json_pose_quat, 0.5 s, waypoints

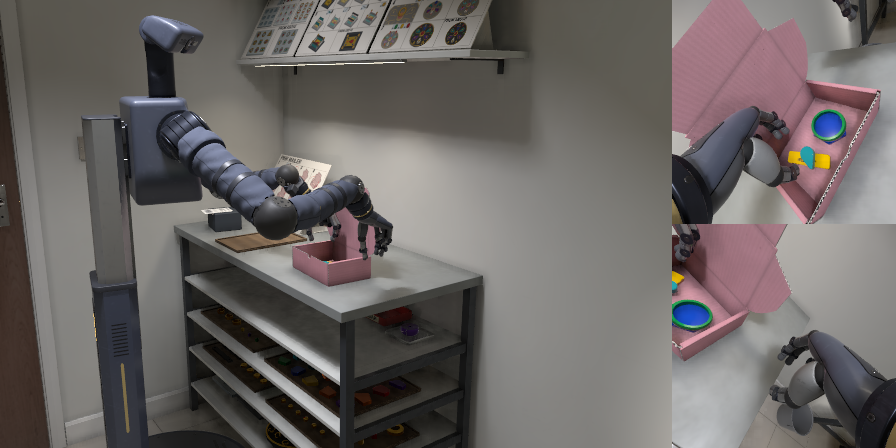R 549 -267 979, 0 0 -100, 93 36 0, 41, tips 15 19 124, 24 75 126, 6 75 125, -10 40 66, -21 39 59. L 520 23 958, 1 -1 -100, -92 39 -2, 51, tips 14 -14 124, 24 -79 125, 7 -79 126, -10 -40 65, -21 -39 59. Base. Camera -213 -1735 1457, 40 89 -23, 91 -41 0
{"right": {"position": [0.549, -0.267, 0.979], "rotation": [0.002, 0.564, 0.826, 0.001], "gripper": 0.041, "thumb": [0.015, 0.019, 0.124], "index": [0.024, 0.075, 0.126], "middle": [0.006, 0.075, 0.125], "ring": [-0.010, 0.040, 0.066], "little": [-0.021, 0.039, 0.059]}, "left": {"position": [0.520, 0.023, 0.958], "rotation": [0.003, -0.554, 0.832, -0.008], "gripper": 0.051, "thumb": [0.014, -0.014, 0.124], "index": [0.024, -0.079, 0.125], "middle": [0.007, -0.079, 0.126], "ring": [-0.010, -0.040, 0.065], "little": [-0.021, -0.039, 0.059]}, "base": [0.000, 0.000, 0.000]}

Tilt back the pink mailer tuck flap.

{"right": {"position": [0.551, -0.265, 0.981], "rotation": [-0.009, 0.567, 0.823, 0.012], "gripper": 0.040, "thumb": [0.015, 0.020, 0.124], "index": [0.024, 0.074, 0.126], "middle": [0.006, 0.074, 0.125]}, "left": {"position": [0.520, 0.024, 0.971], "rotation": [0.007, -0.562, 0.827, -0.014], "gripper": 0.049, "thumb": [0.015, -0.016, 0.124], "middle": [0.007, -0.079, 0.125]}}
